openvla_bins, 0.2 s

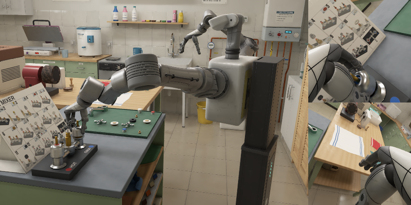R 228 -323 1905, -1 96 28, -86 -16 49, 104, tips 9 -10 133, 25 112 135, 7 113 135, -11 113 131. L -333 117 1309, -2 96 29, 85 16 -50, 43, tips 14 -21 134, 26 -80 135, 7 -80 135, -11 -47 60. Base. Camera 1464, 2 -96 -28

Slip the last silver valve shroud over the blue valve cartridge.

128 128 128 128 128 128 255 128 128 128 128 128 128 128 128 128 128 128 128 128 131 129 128 128 128 70 128 128 128 128 128 128 128 128 128 128 128 128 128 128 128
